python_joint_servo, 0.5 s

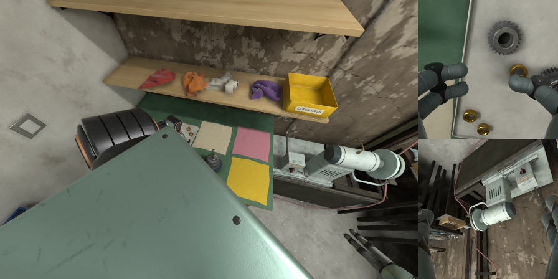R joints -27 76 141 32 -62 -32, 418 -327 1163, 57 1 -82, 0 100 1, 126, tips 0 -75 146, 12 74 147, -12 74 147. L joints -20 45 74 51 -60 -64, 271 550 859, -1 0 -100, -64 77 0, 42, tips 0 30 130, 12 -29 131, -12 -29 131. Torso joints 943. Base. Head 49 57. Camera 98 53 1691, 36 40 -84, 75 -66 0
right.servo_j([-0.474, 1.328, 2.459, 0.554, -1.078, -0.551])
right.gripper.move(0.126)
right.move_thumb(0.000, -0.075, 0.146)
right.move_index(0.012, 0.074, 0.147)
right.move_middle(-0.012, 0.074, 0.147)
left.servo_j([-0.347, 0.793, 1.288, 0.893, -1.040, -1.113])
left.gripper.move(0.042)
left.move_thumb(0.000, 0.030, 0.130)
left.move_index(0.012, -0.029, 0.131)
left.move_middle(-0.012, -0.029, 0.131)
torso.move(0.943)
base.move(0.000, 0.000, 0.000)
head.move(0.848, 1.001)

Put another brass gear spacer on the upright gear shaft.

right.servo_j([-0.474, 1.329, 2.459, 0.554, -1.077, -0.550])
left.servo_j([-0.212, 0.757, 0.973, 0.960, -0.960, -1.010])
left.move_thumb(0.000, 0.031, 0.130)
head.move(0.847, 1.001)
